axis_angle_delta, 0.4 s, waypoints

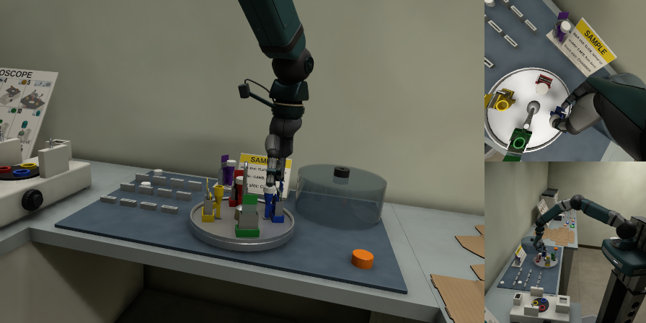R 464 -412 93, -57 20 -80, 75 -27 -60, 15, tips 15 26 125, 15 67 125, 7 44 74. Base. Camera -186 -270 313, 96 -12 -26, -10 -99 7

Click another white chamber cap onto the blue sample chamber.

position: 0.4 -0.2 -1.3; gripper: 0.8; thumb: 0.0 0.1 0.0; index: 0.0 0.0 0.1; middle: 0.0 0.0 0.0
base: 0.0 0.0 0.0
